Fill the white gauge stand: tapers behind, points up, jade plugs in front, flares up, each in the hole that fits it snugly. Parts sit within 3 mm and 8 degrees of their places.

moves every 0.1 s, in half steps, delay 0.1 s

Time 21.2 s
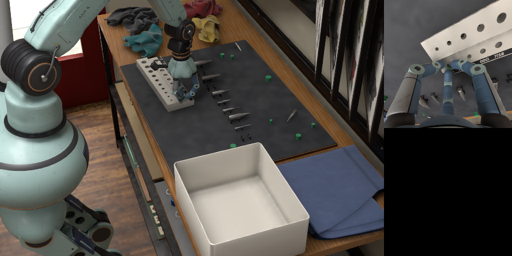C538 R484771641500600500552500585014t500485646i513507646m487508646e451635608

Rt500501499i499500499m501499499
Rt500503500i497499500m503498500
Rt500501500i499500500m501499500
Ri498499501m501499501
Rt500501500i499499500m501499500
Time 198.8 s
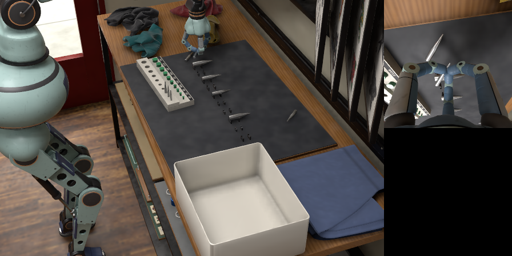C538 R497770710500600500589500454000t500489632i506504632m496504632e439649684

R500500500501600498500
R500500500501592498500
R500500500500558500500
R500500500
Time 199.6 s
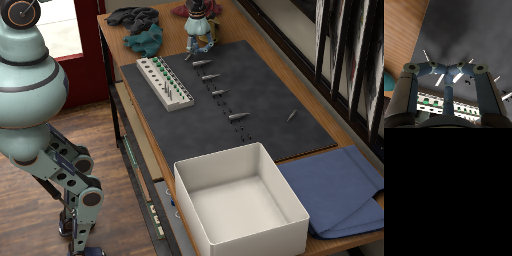C538 R496770710502600504534503406000t500489632i506504632m496504632e438646682

R477476456524514480500
R475480456517514476500
R473482455509516474500
R473482453500518471500
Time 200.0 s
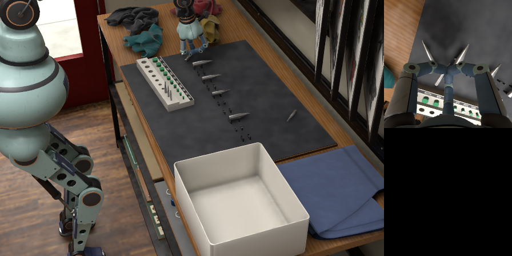C538 R492766702518597516526511404000t500489632i506504632m496504632e432633674

R473484455496518470500
R472486459493518471500
R470488457491520471500
R471490455490520470500
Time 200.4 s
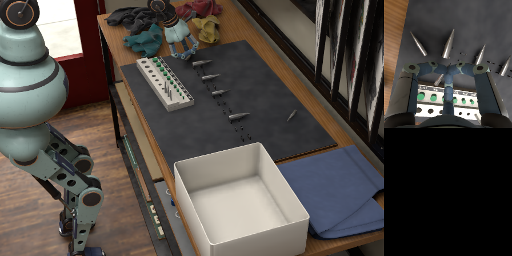C538 R487762692541591509514504401000t500489632i506504632m496504632e426626673

R472492457490520470500
R474492458490520470500
R476492460490520470500
R475492462489522472500
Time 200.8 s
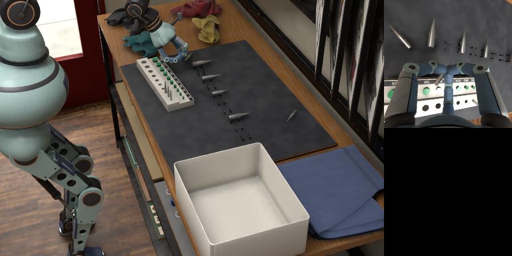C538 R482759682561579496499495400000t500489632i506504632m496504632e425625676

R477494463489522472500
R478496465489520472500t500514490
R478496465490520470500
R478496465490522470500
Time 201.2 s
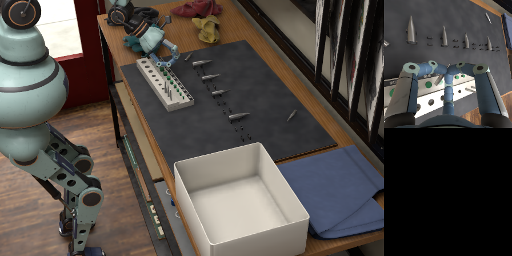C538 R476757672575562478480490403000t500489632i506504632m496504632e427631683

R480498468490520470500
R481500470490518470500
R481500470490518468500
R481500470491518466500
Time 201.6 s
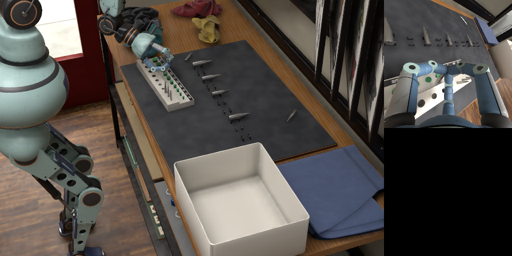C538 R472756664583542463464490407000t500489632i506504632m496504632e431643692

R483502470491516466500
R483502470491514466500
R485504473493512467500
R485506473493510465500
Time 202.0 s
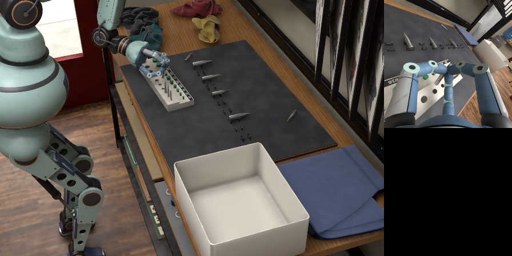C538 R469755658586521453453494412000t500489632i506504632m496504632e436660698

R486506475491508464500
R487506478492508469500
R493508488497504482500
R497510495498502493500
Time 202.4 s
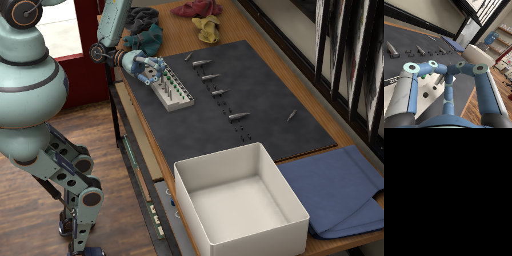C538 R466756653585498448448502415000t500489632i506504632m496504632e439675700

hold
Rm519488479
hold
hold
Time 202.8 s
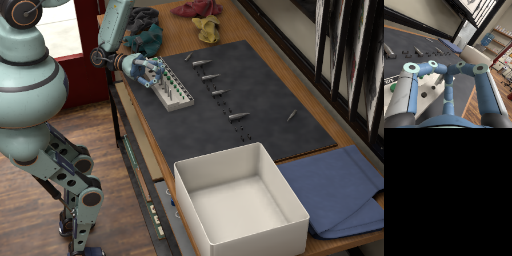C538 R466757653585497447447502415000t500489632i506504632m496504632e439677700

Rt500513492i483490484m518488481
Rt500510494i487492488m515490485
hold
Rm514490487
hold
R499504502
R501510502499500502500
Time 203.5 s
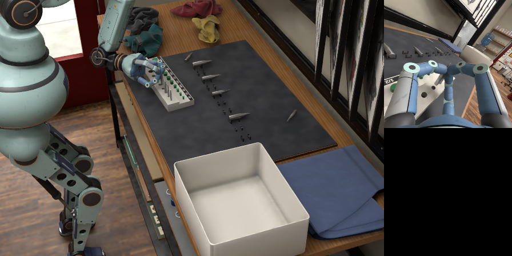C538 R466757653585497447447502415000t500489632i506504632m496504632e439677700

R502512501
R500510500499500502500
R500510500
R502508499
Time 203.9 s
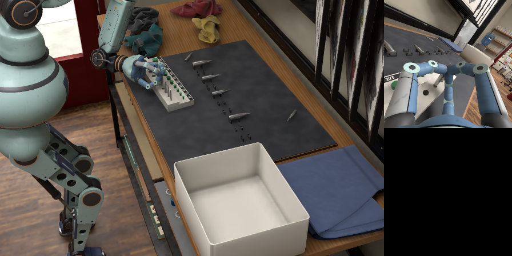C538 R466759653585498447447501415000t500489632i506504632m496504632e439679700

R503506497
R503506497
R501506498
R500508500
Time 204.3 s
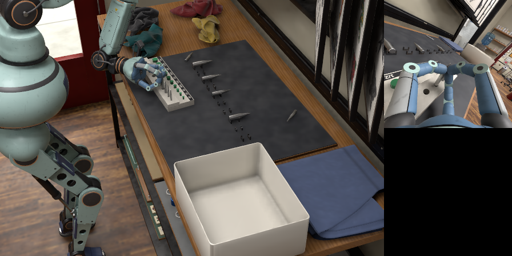C538 R467761653585498447447501415000t500489632i506504632m496504632e440680699

R499508502
R499508502
R500508500
R500508500
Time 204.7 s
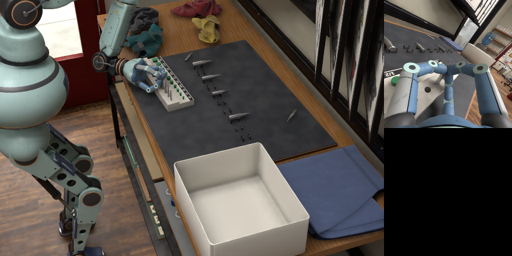C538 R467762653585498447447501415000t500489632i506504632m496504632e440682700

R500508500
hold
hold
hold
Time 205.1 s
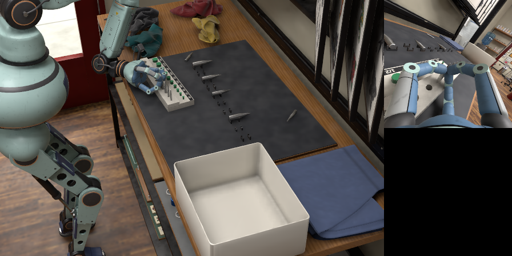C538 R467764653585498447447501415000t500489632i506504632m496504632e440683700

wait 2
Rt500506496i491495493m509494493
Rt500501499i498499499m502499499
Rt500498500i501501500m499501500
Rt500496500i503502500m497502500
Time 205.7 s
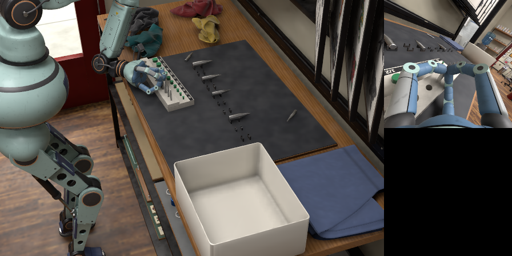C538 R467764653585498447447501415004t500487633i507504633m494505633e440683700

Rt500492499i508504499m490505499
Rt500493500i508505500m487506499
Rt500497500m487505500
Rm488503501
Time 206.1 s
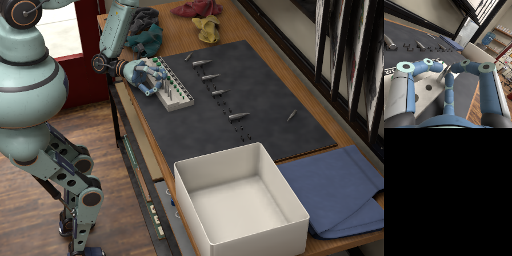C538 R466763653585498447447500415020t500480632i515509632m487511631e440683700

Ri502501500m490501501
R502500501m492499502
R502498501
R502494501m495497502
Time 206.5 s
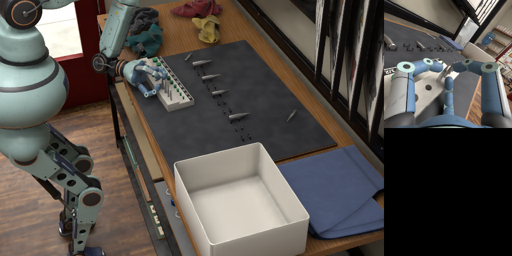C538 R466763653585498447447500415025t500481632i517510633m481513631e440683700

R502492501m496497502
R502490501m499496502
R498486501500500500500t500501500i498499499m500499500
R488480505501500502500t500503498i496497497m505498497
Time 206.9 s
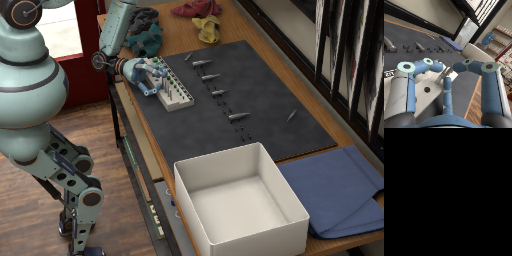C538 R466761653585498447447500415026t500481632i516510632m478511634e440680700

R481474507502500507500t500499500i501500500m505499499
R482468505502500517500i502501501
R487464503503500526500
R496464501506500531500
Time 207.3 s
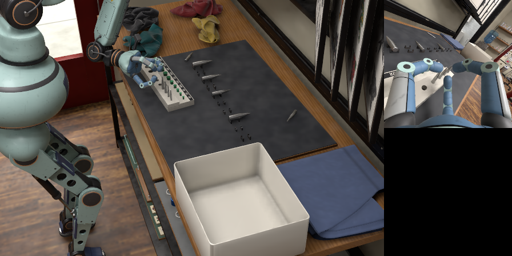C538 R463754654585509448448495415023t500480632i517509632m482510632e436667702

R506464502507500535500
R513468504506498537500
R523472508507496535500
R536476512509492536500
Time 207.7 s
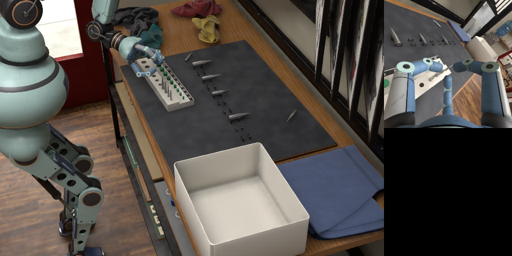C538 R466748656579537451453485413024t500480632i517510632m483510632e430641693

R544478514509488536500
R542480514510486532500
R542484514512484532500
R540488511512482530500
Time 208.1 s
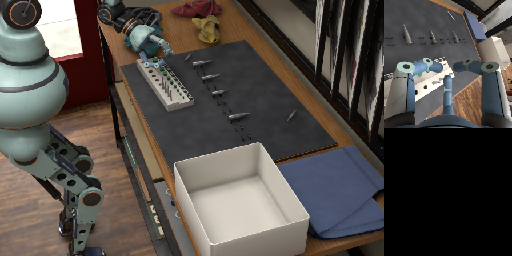C538 R475745659573557461465482408024t500480632i517510632m483510632e421623678

R539492511512480530500
R546496513513478528500
R553502517515478527500
R561506519516476525500
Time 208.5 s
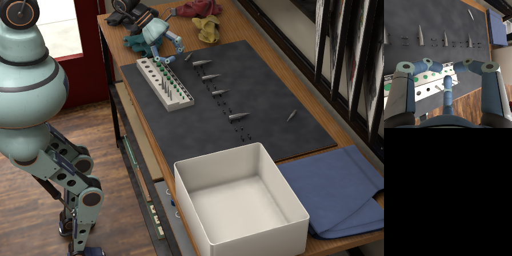C538 R484745662563574478484485402024t500480632i517510632m483510632e417616668

R567508520516474525500
R573512522516474525500
R576516525516474523500
R582518527519474520500
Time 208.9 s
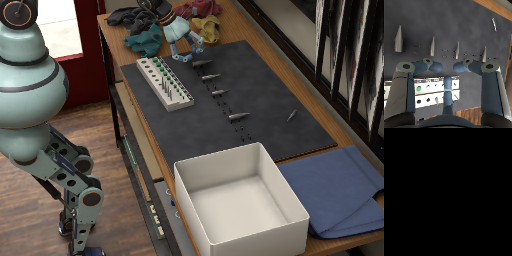C538 R499748668551586498505495400024t500480632i517510632m483510632e423620662

R585522530519474520500
R590526533518476519500
R594530534514478516500
R596536535510480517500
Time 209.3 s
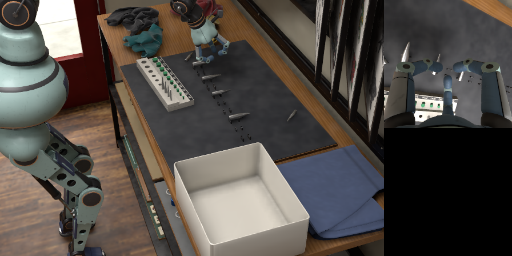C538 R521755676535592518524510404024t500480632i517510632m483510632e436633659

R596540537503484518500
R594544536494490513500
R588544535488494507500
R578544532483496502500
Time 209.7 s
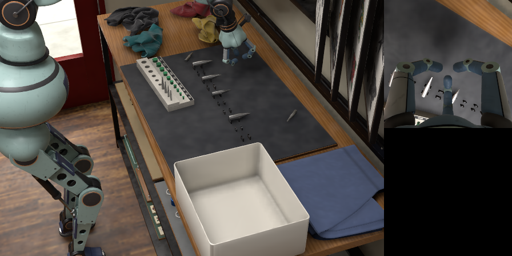C538 R540764683524596515531507405024t500480632i517510632m483510632e449658662

R571542530482498497500
R558536524486498492500
R540528519490498491500
R518520509
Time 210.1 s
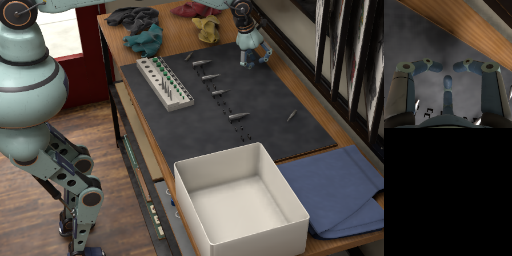C538 R550770687526596506533497406024t500480632i517510632m483510632e453682667

R505512504493486496500
R501504502485448494500
R501502502477416494500
R500500500472406495500
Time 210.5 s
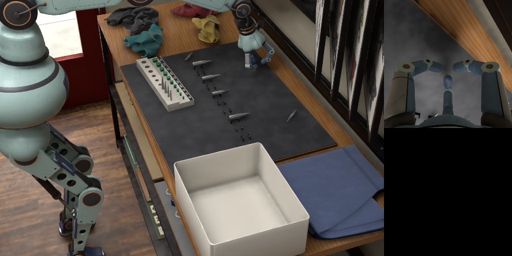C538 R551772687528596505563486424024t500480632i517510632m483510632e453684668

R499500502471402494500
R499500502472402495500
R500500500472402496500
R501500498471402494500
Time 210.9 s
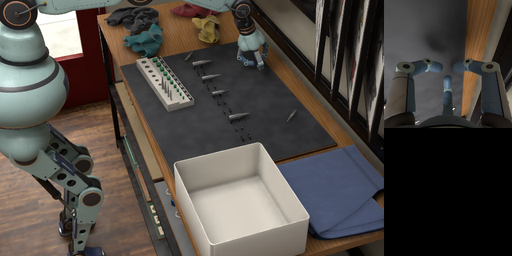C538 R551772687528596505596472500024t500480632i517510632m483510632e453684668

R500500500471404494500
R499500502471402494500
R500502500472402496500
R500500500472402496500
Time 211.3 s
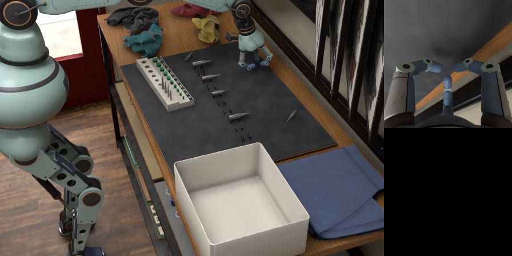C538 R551772687528596505568476570024t500480632i517510632m483510632e453684668

R500500500471402494500
R500500500471402494500
R500500500472404495500
R500500500472404495500
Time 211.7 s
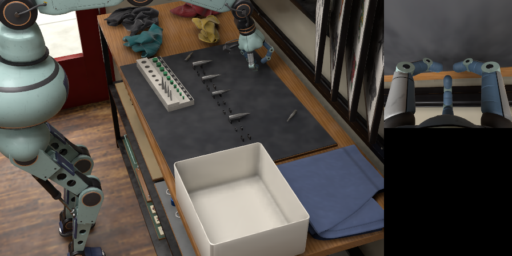C538 R551772687528596506501494600024t500480632i517510632m483510632e453684668

R500500500471402494500
R500500500471402494500
R500500500476418496500
R500500500486456498500
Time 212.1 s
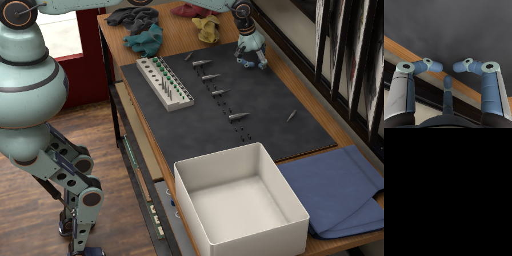C538 R551772687528596506444512582024t500480632i517510632m483510632e453684668

hold
hold
hold
R500500500488460497500
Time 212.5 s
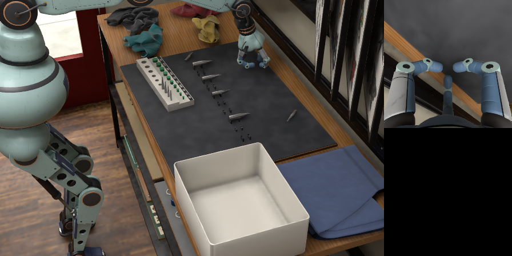C538 R551772687528596505437514576024t500480632i517510632m483510632e453684668

R500500500478424496500
R500498500484444498500
hold
hold
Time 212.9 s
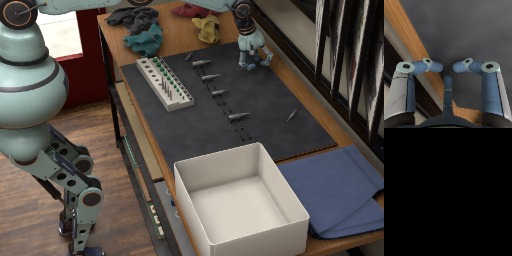C538 R551771687528596505416522550024t500480632i517510632m483510632e453684668

R500500500500500500500
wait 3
B500499500
B500496500
B500492500
B500487500
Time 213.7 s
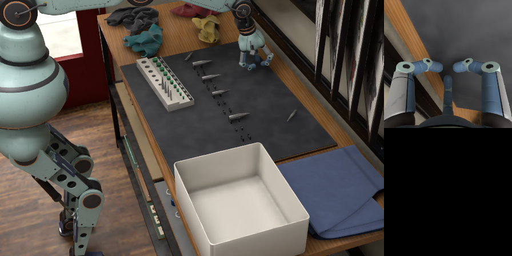C538 R552771686528596505416522550024t500480632i517510632m483510632e453684666

B499483500
B499479500
B499476500
B499472500
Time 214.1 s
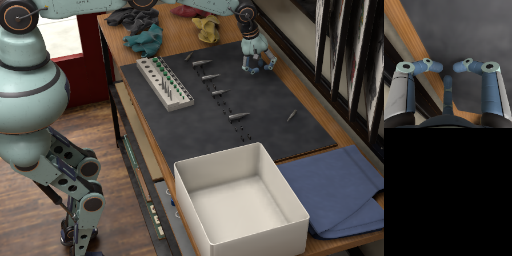C538 R555771676528596505416522550024t500480632i517510632m483510632e456684658

B499470500
B500468500
B500466500
B499464500
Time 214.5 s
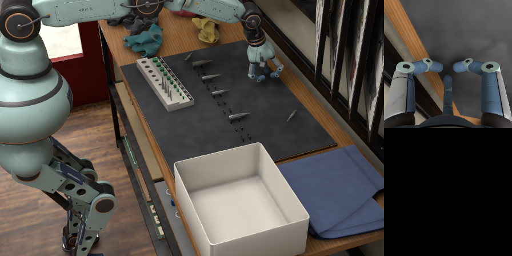C538 R559771664528596505416522550024t500480632i517510632m483510632e461684645

B499462499
B499462499
B499463500
B499463500
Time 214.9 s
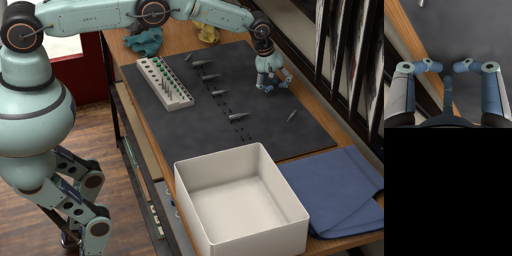C538 R565772648528596505416522550024t500480632i517510632m483510632e466684629

B499465500
B499466500
B499467500
B499471500
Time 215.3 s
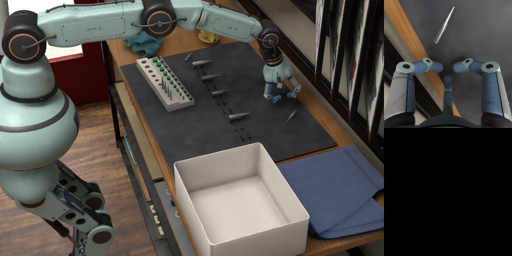C538 R570772632528596505416522550024t500480632i517510632m483510632e471684614

B499473500
B499476500
B500480500
B500484500
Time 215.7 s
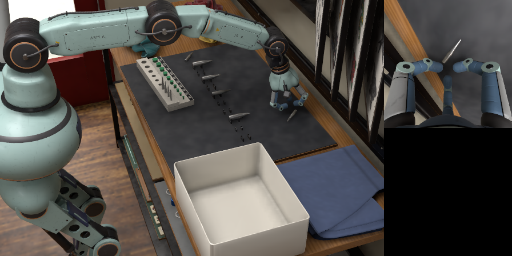C538 R573771622528596505416522550024t500480632i517510632m483510632e474684604

B500488500
B500492500
hold
hold
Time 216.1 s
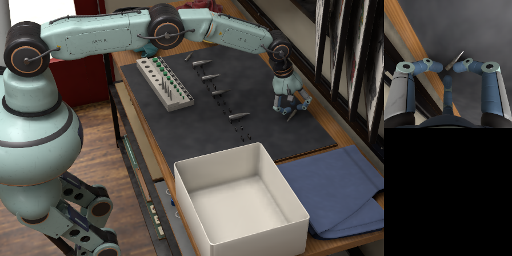C538 R574772620528596505416522550024t500480632i517510632m483510632e475684601

hold
R486514492498500506500
R474530482497500512500
R479534486498500514500
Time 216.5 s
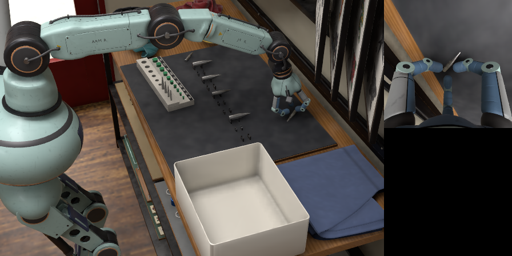C538 R571775618524597504415519550024t500480632i517510632m483510632e475685600

R488532492499500512500
R493520496498500508500
hold
hold
